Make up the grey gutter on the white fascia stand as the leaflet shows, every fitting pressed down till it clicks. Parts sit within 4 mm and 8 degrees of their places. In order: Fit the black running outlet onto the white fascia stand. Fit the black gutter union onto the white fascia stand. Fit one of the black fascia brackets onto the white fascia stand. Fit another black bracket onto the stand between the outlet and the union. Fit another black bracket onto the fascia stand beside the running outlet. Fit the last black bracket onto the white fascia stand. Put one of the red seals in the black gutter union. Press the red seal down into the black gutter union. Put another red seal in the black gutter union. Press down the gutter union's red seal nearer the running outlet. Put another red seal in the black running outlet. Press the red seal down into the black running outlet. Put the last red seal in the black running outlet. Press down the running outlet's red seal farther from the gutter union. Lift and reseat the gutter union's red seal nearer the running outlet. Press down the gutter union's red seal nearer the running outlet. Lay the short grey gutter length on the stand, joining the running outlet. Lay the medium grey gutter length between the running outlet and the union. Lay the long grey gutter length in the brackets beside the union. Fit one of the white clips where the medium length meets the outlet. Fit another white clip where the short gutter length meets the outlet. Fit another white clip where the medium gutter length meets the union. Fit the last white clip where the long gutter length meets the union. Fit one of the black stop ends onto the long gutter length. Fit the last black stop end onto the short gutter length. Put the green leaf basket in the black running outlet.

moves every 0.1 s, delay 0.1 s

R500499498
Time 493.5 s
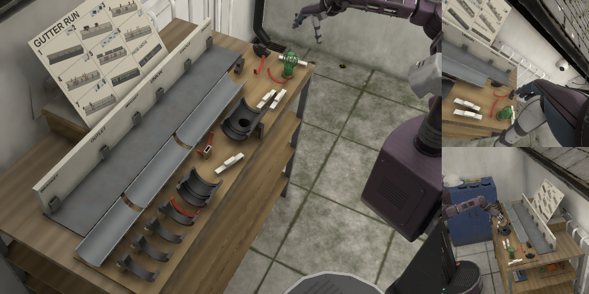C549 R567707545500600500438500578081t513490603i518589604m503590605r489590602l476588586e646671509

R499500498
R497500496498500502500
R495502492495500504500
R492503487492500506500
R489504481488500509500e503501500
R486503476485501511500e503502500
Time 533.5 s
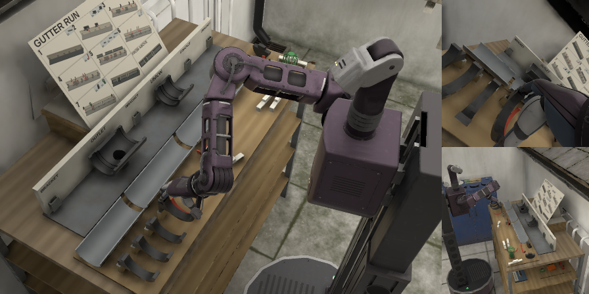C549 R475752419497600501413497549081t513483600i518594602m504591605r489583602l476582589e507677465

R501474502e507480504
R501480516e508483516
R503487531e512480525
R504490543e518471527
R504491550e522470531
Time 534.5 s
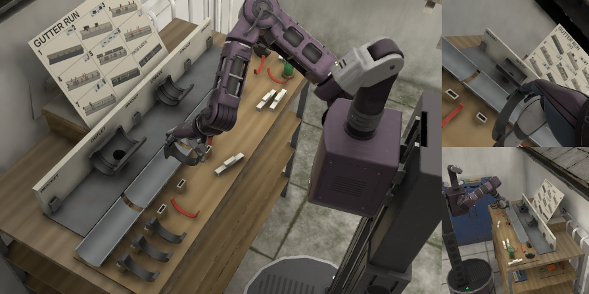C549 R478738456498600500413498549081t513485601i518596601m503592604r489583602l476582589e523657492

R504495552e533510546
R504495552e536517546
R504497551t498517503i499480506m500490501e537520542
R504496551e538523537
R504496550e538527533
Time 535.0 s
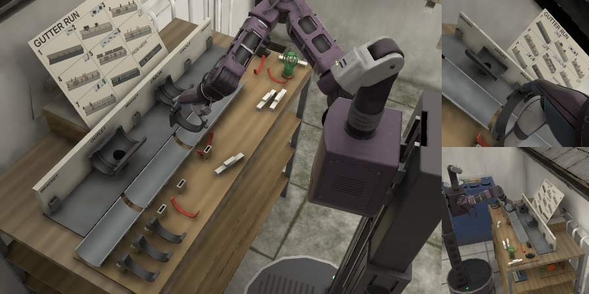C549 R480736485498600500413498549081t513485601i518595602m503592604r489583602l476582589e542664517

R504497551e538527528
R504498552500500499500e536526523
R504498552
R504498552
R503498551
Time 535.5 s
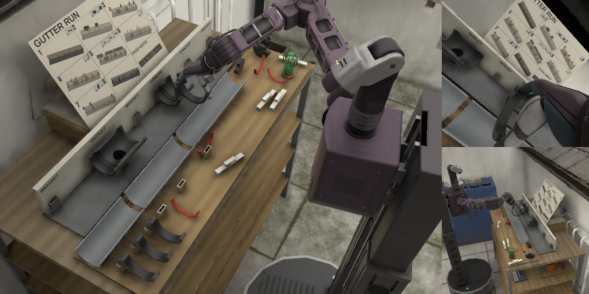C549 R482735513499600500413500549081t513485601i518595602m503592604r489583602l476582589e561677531

R503499552e520516507
R504500552e516513505
R504502553
R504502551
R504504551
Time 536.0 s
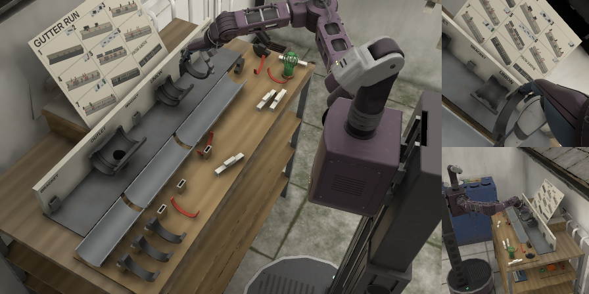C549 R484736545499600500413500549081t513485601i518595602m503592604r489583602l476582589e572684534

R504506552
R503508550
R503512547501500499500
R503517542
R502519529
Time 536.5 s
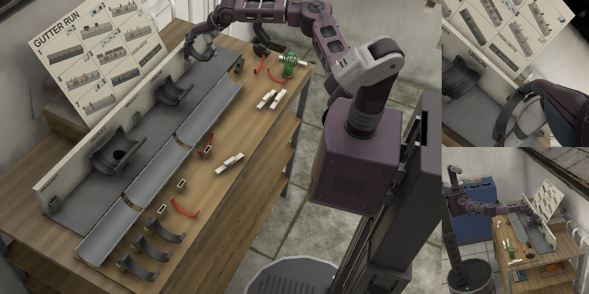C549 R486742571500600499413501549081t513485601i518595602m503592604r489583602l476582589e567689534

R501519516
R501511506t499516503i499479506m501490501
R501503500
hold
hold
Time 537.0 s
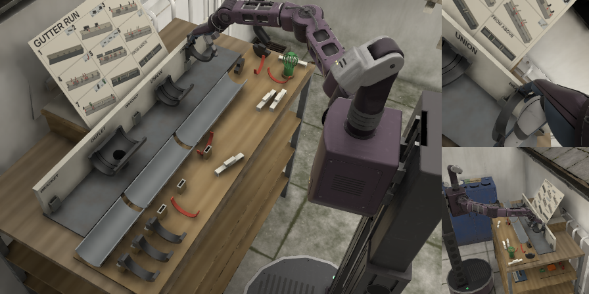C549 R486747576500600500413500549081t513485601i518595602m504592604r489583602l476582589e564692533

hold
hold
R500499498
hold
hold
R500499498
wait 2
R501498500497500502500
R500498500494501503500
R500499500495501503500
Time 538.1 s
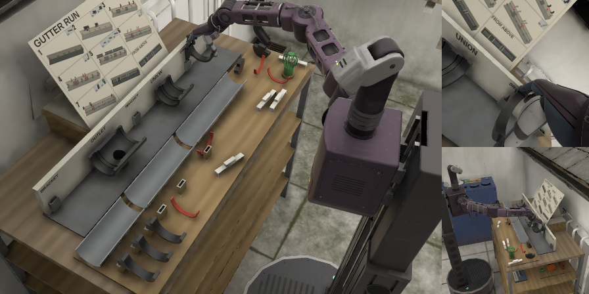C549 R486747576499600499413500549081t513485601i518595602m504591604r489583602l476582589e564692533

R500501499
R501502499e499497499
R501504498e498499500
R501505498
R501508498
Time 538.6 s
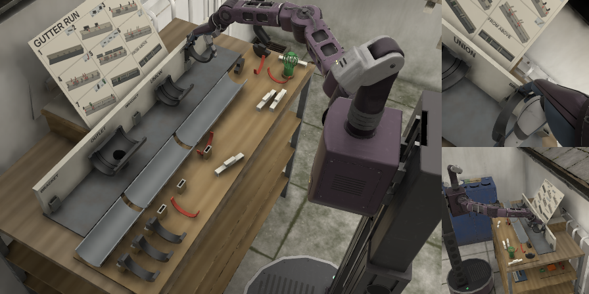C549 R485749576497600494413500550081t513485601i518595602m504591604r489583602l476582589e563693533

R501509499i498478506
R500508499
R500505499
hold
hold
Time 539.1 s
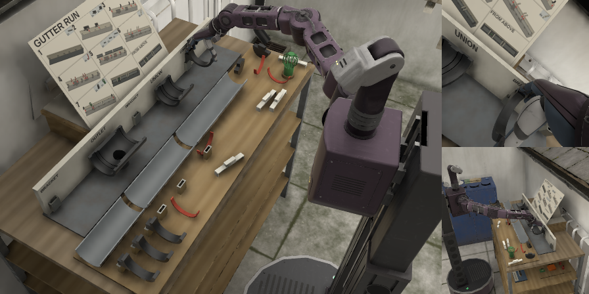C549 R486753576497600494413500550081t513484601i518595602m504591604r489583602l476582589e563694533

R500503498t500512503i499484505m500493501
R500507498t500504501i500495502m500498500
R500508498502500499500t500499499i500501499m500501499r500501500l500501499
R500507498503499498500t498497498i500503498m500503498r500504500l500503498
R500508498503499497500t499497498i500503498m500504498l500504498
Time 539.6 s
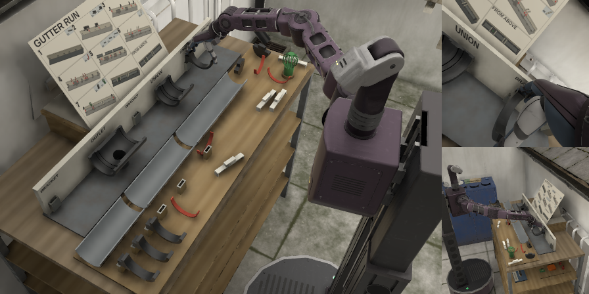C549 R486756576498600496413500549081t513483600i518596601m503593604r489584602l476583588e562695533

R501509498503499497500r500503500
R501509498501500496500l500502499
R500512499499500495500
R500515500497500494500t500501501
R499518500496500494500t501501501
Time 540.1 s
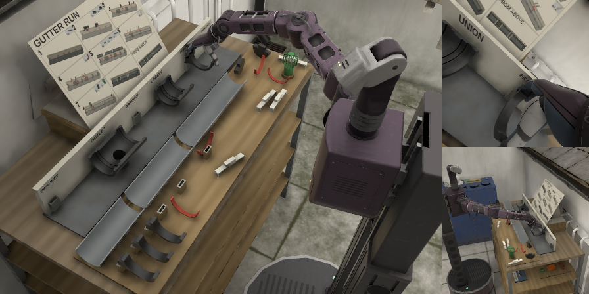C549 R486758576501600499413502549081t512480598i518599599m504596601r489587602l476587586e560696532

R499518500
Rm500499502
Rm500499503
R500518500496499492500
Ri499499500
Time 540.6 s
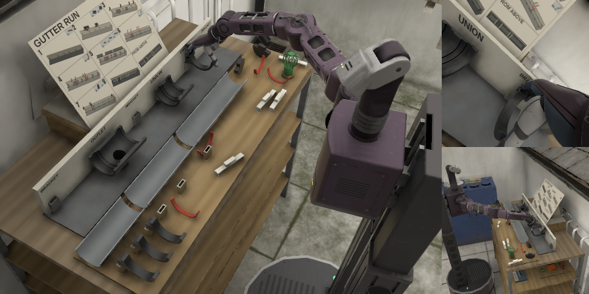C549 R486758576500600499413501549081t513481599i518600599m504596600r489587602l476587586e559697532

Rt499501500m500499503
R500516500496500493500t499498499i499504496m500506500r500509497l500507495
R500507500498500496500t503495497i500504497m500507499r500512495l500508494
R500495500500499500500t499495496i501503498m500509498r500512494l500509494
R500483499500499500500t498498498i501500500m500510497r500508495l500506495
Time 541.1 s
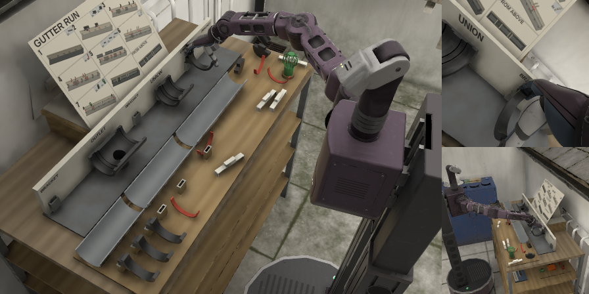C549 R486758576500600500413500549081t513479598i517601597m504596601r489594599l476592582e560697532

R500473495t498500500m499511496e507484501
R500474482m499512494r500502499
R501482469t501500500m500511494
R504490457m500503497
R506494450m500496501
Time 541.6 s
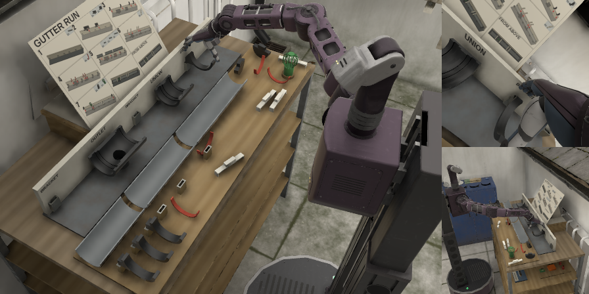C549 R486749570499600500413499548081t512477597i518601597m503607597r489602595l476598577e567690534

R506496447m500495502
R505497446500500501500m500496501
R505498446
R505500446m500499500
R505501446
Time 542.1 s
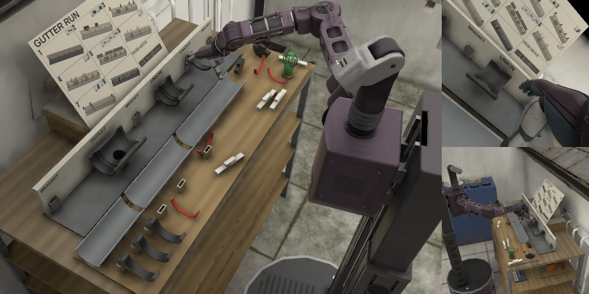C549 R489747540498600501413498549081t513477596i518601597m503602598r489602595l476598577e576689535

R505501447
R505500447
R505501447
R505502446
R505502446500500500500e470491493
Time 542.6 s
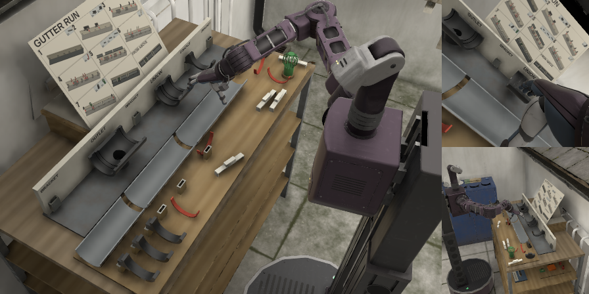C549 R492748512498600501413498549081t513477596i518601597m503602598r489602595l476598577e568689534

R505502447e466489491
R505501447e462491488
R504502447499500500500e457486483
R504502447e451477474
R505502446500500500500e446471463
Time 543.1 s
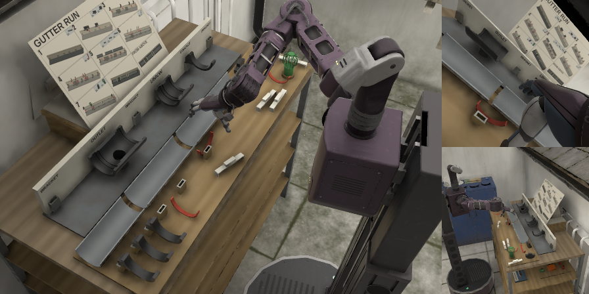C549 R494749486498600501413498549081t513477596i518601597m503602598r489602595l476598577e551684528

R506503447e446470453
R506503448500500500500e450471446
R505502451e458474442
R504502461500500500500e470479449
R503501472e481485461
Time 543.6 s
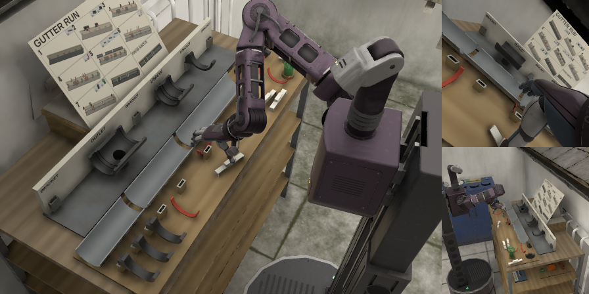C549 R496750459497600501413497549081t513477596i518601597m503602598r489602595l476598577e524669502

R502501485e491492479
hold
hold
hold
hold
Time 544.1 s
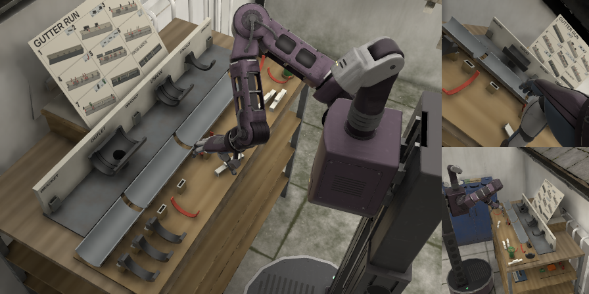C549 R497751452497600501413497549081t513477596i518601597m503602598r489602595l476598577e519665492

hold
hold
R500500499
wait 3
B502507500
B504519500
B507533500
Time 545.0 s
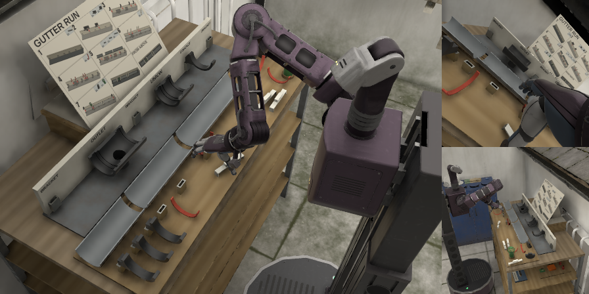C549 R496751451497600501413497549081t513477596i518601597m503602598r489602595l476598577e517665488

B510544500
B512553500
B512558500
B513559499
B513558499
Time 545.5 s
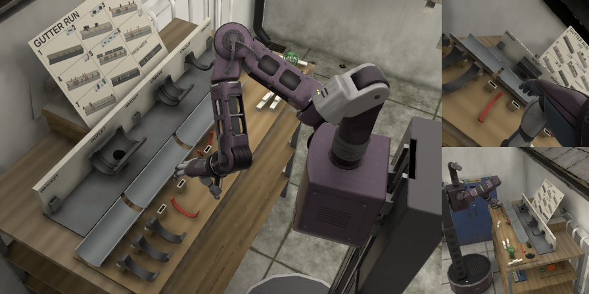C549 R482751426497600501413497549081t513477596i518601597m503602598r489602595l476598577e503665463

B512553500
R500500500 B509544500
B507534500
B504521500
hold
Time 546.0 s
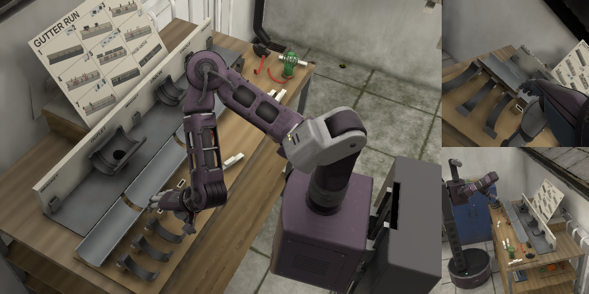C549 R470751405498600501413497549081t513477596i518601597m503602598r489602595l476598577e493665446

hold
R502501503 B500500500
R498510505e498502497
R495519506e495504495
R496521504e493510496
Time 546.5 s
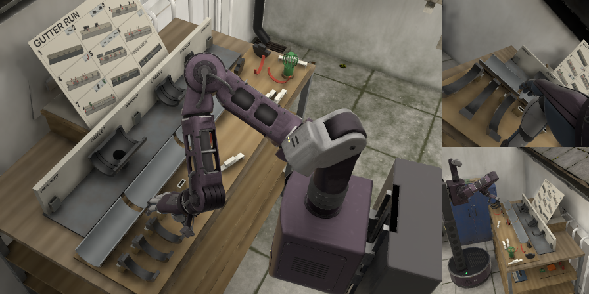C549 R469753405497600501413497549081t513477596i518601597m503602598r489602595l476598577e491665443

R499519502
R500512501
hold
hold
R501499498
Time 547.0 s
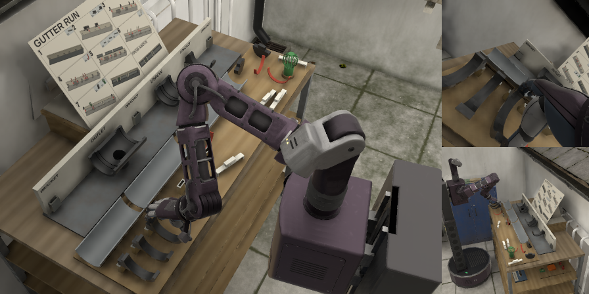C549 R468760407497600501413497549081t513477596i518601597m503602598r489602595l476598577e489670442

R501498498
R500492499
R500485499
R501483499
R501485499
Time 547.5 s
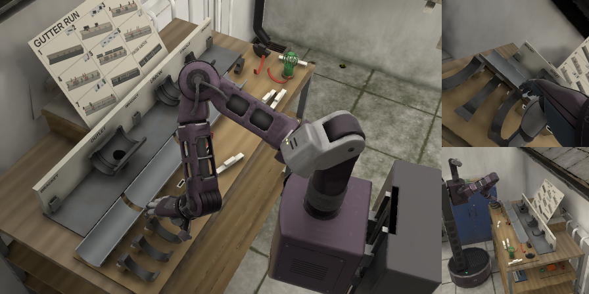C549 R468756406497600501413497549081t513477596i518601597m503602598r489602595l476598577e491666443

R500491499
hold
hold
hold
R500508497501500500500e494504493
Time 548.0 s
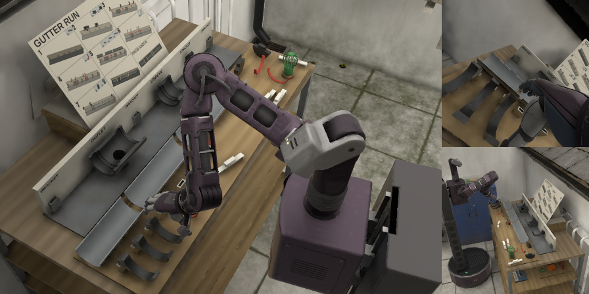C549 R468753406497600501413497549081t513477596i518601597m503602598r489602595l476598577e492664444

R499515496
R498517496
R499515498
R501509499
R501503499
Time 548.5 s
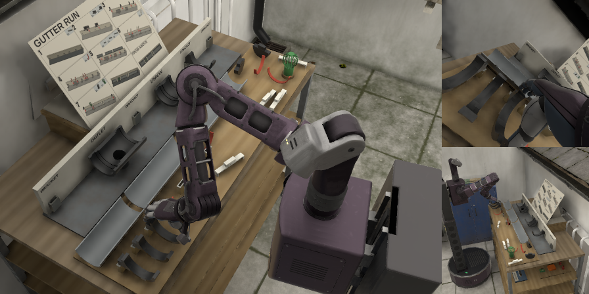C549 R468760406498600502413497549081t513477596i518601597m503602598r489602595l476598577e488670441

hold
hold
Rt500507505i500489507m500488507r500488507l500491508
R500501499t500512507l500490508
Ri500488507m500488506r500489506l500490507
Rt500501500i500498500m500495502
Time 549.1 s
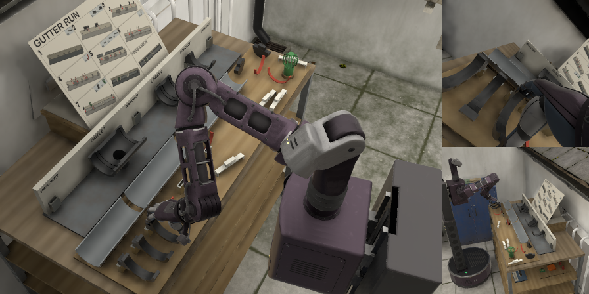C549 R468761406497600502413497549081t512480599i518596601m503594603r489594600l476592583e488671441

Rt501507503i500493503m500500499r500496501l500498501
R501501499t501516506i499491504
Rt500518506m500499500
R501499499t500516506i499490504
R500492499t501514505
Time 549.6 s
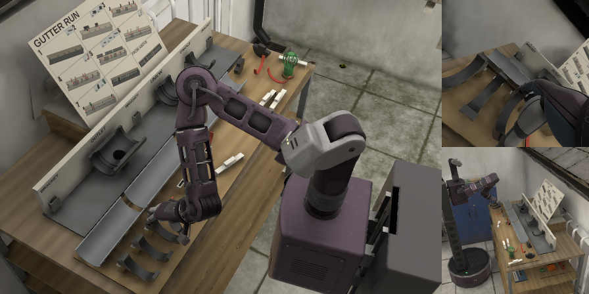C549 R468760405497600502413496549081t512482600i518598601m503593603r489587602l477583588e488670441

R500482499m500497501
R500475499e511476501
R501473499
R501472499t500516505i500490504
R500474502
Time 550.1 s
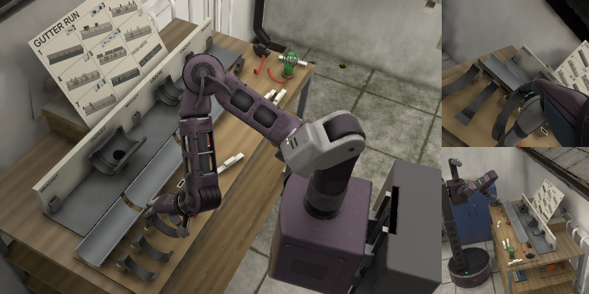C549 R468751405497600502413497549081t512482600i518596601m503592604r489587602l477584588e492662442

R497479515t500517505i500488504m500496500
R494484531e528487527
R491487544500500499500t500518506i499486505m500495501e535493537
R490488550t500520505e541508549
R490490552e543524554
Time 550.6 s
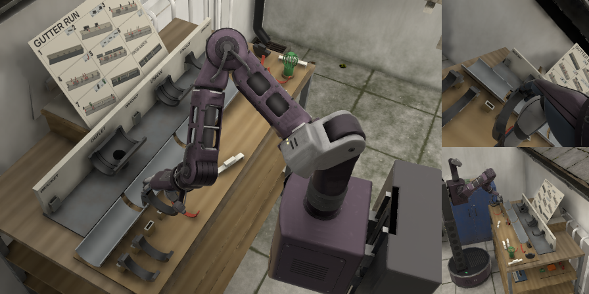C549 R465741417498600502413497549081t512483601i518596601m503592603r489587602l477584588e506654453

R490491552t500522506i499485505m500494501e543532550
R489492553t500522505i499483505m500493501e542535542
R489493553e539536534
R490494553t500524506m500493501e534533525
R489495554e529529518
